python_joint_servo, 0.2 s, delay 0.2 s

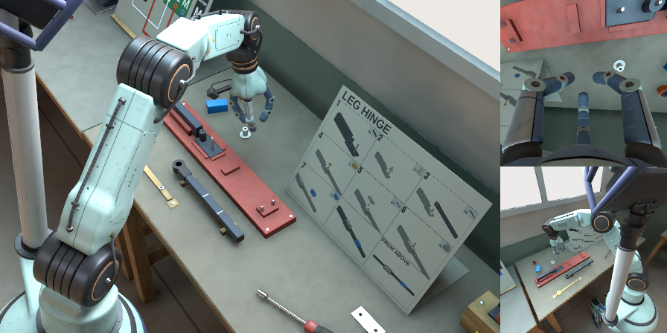R joints -40 29 79 -18 68 -17, 441 317 966, 7 -16 -98, 44 89 -11, 33, tips 0 -25 146, 22 12 147, -22 12 147. Torso joints 208. Base. Camera 2 -694 1996, 27 62 -74, 92 -39 1
arm.servo_j([-0.701, 0.502, 1.377, -0.307, 1.191, -0.304])
arm.gripper.move(0.033)
arm.move_thumb(0.000, -0.025, 0.146)
arm.move_index(0.022, 0.012, 0.147)
arm.move_middle(-0.022, 0.012, 0.147)
torso.move(0.208)
base.move(0.000, 0.000, 0.000)

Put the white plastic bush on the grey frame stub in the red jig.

arm.servo_j([-0.705, 0.580, 1.295, -0.227, 1.165, -0.063])
arm.gripper.move(0.034)
arm.move_thumb(0.000, -0.026, 0.147)
